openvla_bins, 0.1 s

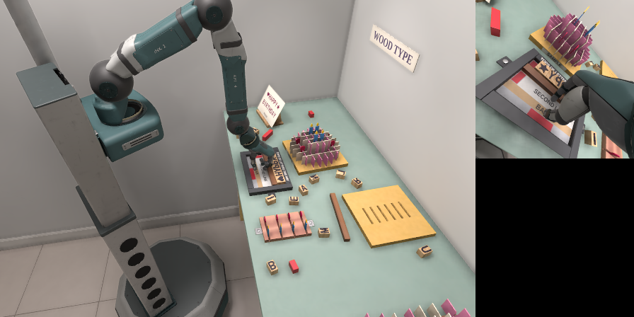R 86 33 1159, -12 77 63, 98 0 18, 11, tips 15 28 124, 15 65 125, 6 43 74. Base. Camera 824, -5 -75 -66

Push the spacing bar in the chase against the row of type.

128 125 124 128 128 128 30 128 128 128 128 128 128 128 128 128 128 128 128
